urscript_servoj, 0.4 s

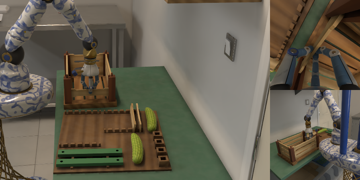R joints 16 27 27 126 -23 33 -63, 414 43 88, -2 -1 -100, -2 100 -1, 2, tips 0 -13 145, 5 5 142, -6 5 142. Torso joints 572. Base. Camera 345 -1760 956, 15 89 -43, 99 -15 2
servoj([0.2790, 0.4682, 0.4635, 2.2066, -0.3930, 0.5693, -1.1049])
rq_move(251)
set_thumb([0.000, -0.013, 0.145])
set_index([0.005, 0.005, 0.142])
set_middle([-0.006, 0.005, 0.142])
set_torso([0.572])
set_base([0.000, 0.000, 0.0000])

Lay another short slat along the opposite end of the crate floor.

servoj([0.2290, 0.5310, 0.4065, 2.2170, -0.4539, 0.4918, -1.0493])
rq_move(231)
set_thumb([0.000, 0.009, 0.131])
set_index([-0.016, -0.009, 0.125])
set_middle([0.015, -0.009, 0.125])
